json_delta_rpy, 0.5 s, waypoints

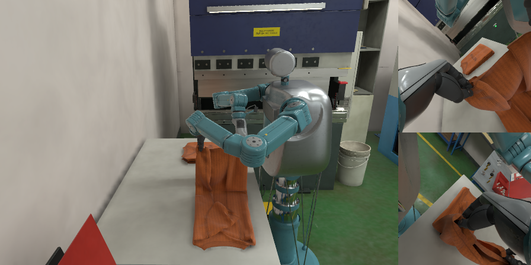R 269 138 268, -1 -22 -98, 3 98 -22, 0, tips 14 42 125, 17 56 125, 4 54 125. L 463 134 268, 1 -16 -99, -3 99 -16, 0, tips 16 -35 124, 22 -46 124, 7 -47 125. Base. Camera 423 1410 811, 3 -94 -34, -100 -3 -3

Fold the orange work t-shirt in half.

{"right": {"position": {"x": 0.5, "y": 30.6, "z": 18.7}, "rotation": {"roll": -1.1, "pitch": 0.1, "yaw": 0.0}, "thumb": {"thumb_x": 5.5, "thumb_y": 31.4, "thumb_z": -15.8}, "index": {"index_x": 2.9, "index_y": -20.2, "index_z": -8.7}, "middle": {"middle_x": 1.2, "middle_y": -10.1, "middle_z": -5.4}}, "left": {"position": {"x": 1.4, "y": 31.2, "z": 19.0}, "rotation": {"roll": -0.8, "pitch": 0.2, "yaw": 0.0}, "thumb": {"thumb_x": 2.9, "thumb_y": -28.8, "thumb_z": -12.2}, "index": {"index_x": -4.0, "index_y": 18.2, "index_z": -10.1}, "middle": {"middle_x": -1.4, "middle_y": 8.6, "middle_z": -5.6}}, "base": {"forward": 0.0, "left": -0.2, "turn_left": 0.0}}
